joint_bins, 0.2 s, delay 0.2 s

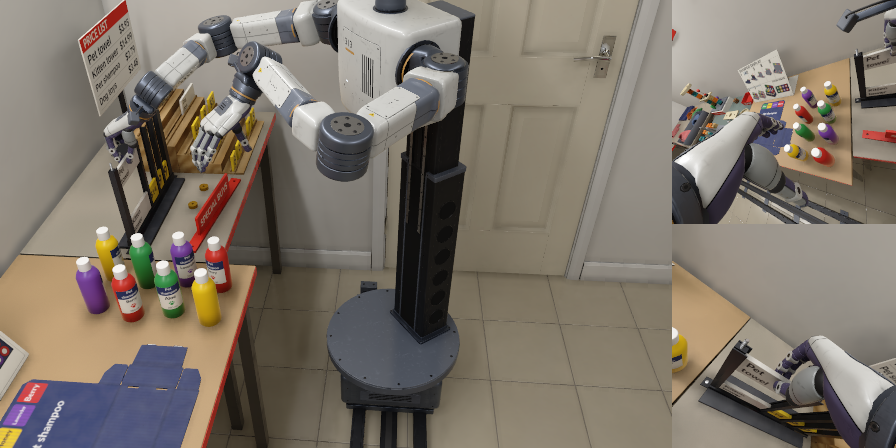R joints 73 48 -80 90 40 -80 83, 657 -325 1016, 4 -2 -100, 80 -60 5, 2, tips 15 37 124, 23 54 126, 7 54 125, -10 40 60, -21 38 55. L joints 90 24 -81 116 57 -98 86, 503 12 1148, 0 0 -100, -100 0 0, 96, tips 15 12 123, 21 -106 124, 4 -106 125, -13 -107 122, -28 -104 102. Torso joints 791. Base. Camera 884 1160 1855, -40 -69 -61, -86 52 -2

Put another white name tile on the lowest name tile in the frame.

128 128 128 128 128 128 128 0 128 128 128 128 128 128 128 128 128 128 128 128 128 128 128 128 128 128 128 128 128 128 255 128 128 128 128 128 128 128 128 128 128 128 128 128 128 128 128 128 128 128
